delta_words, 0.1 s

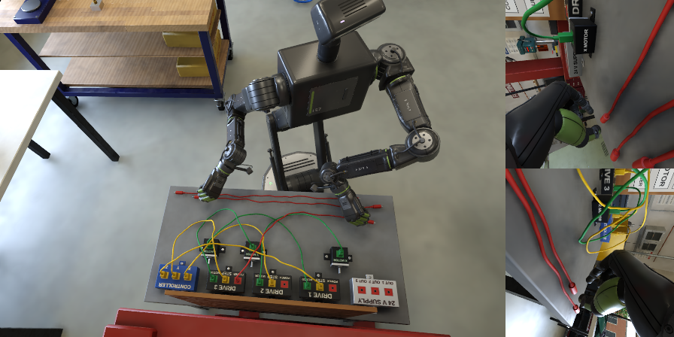R -283 1094 476, -77 64 6, -7 1 -100, 11, tips 15 28 124, 15 65 126, 6 43 74, -10 40 66, -22 39 59. L 327 1095 365, 77 64 -6, 9 -1 100, 11, tips 15 -29 124, 15 -66 125, 7 -43 74, -10 -40 66, -22 -39 60. Base. Camera 1137, -7 88 47, 100 8 0

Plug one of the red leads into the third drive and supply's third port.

R right 0t500500500i500500500m500501500r500500500l500500500 L right 6 down 5 near 2 cw 6 close 1t500500500i499499500m500500500r500500499l500500500 B500500500
